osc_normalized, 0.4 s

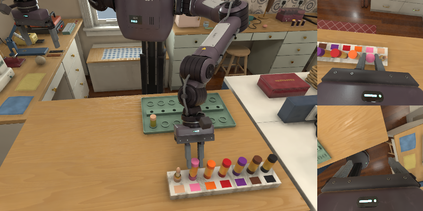R 446 -323 1183, 0 0 -100, 0 -100 0, 110. L 735 299 983, 54 17 -82, 29 -96 0, 25. Base. Camera 1072 242 1500, -74 -13 -66, -18 98 1

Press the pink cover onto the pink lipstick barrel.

[-0.002, -0.001, 0.001, 0.000, 0.000, 0.000, -1.00, 0.016, 0.005, -0.020, 0.000, 0.000, 0.000, 1.00, 0.000, 0.000, 0.000]
